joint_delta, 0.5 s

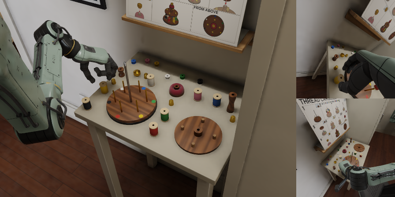R joints -56 10 90 -36 -91 75, 450 341 78, 0 -1 -100, 92 -38 0, 41, tips 19 26 148, 31 86 150, 8 86 150, -13 48 80. Torso joints 787. Camera 41 -454 800, 44 56 -70, 74 -67 -8

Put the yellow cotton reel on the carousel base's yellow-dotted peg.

R500499487501513509501t501500500i500500500m500500500r500500500
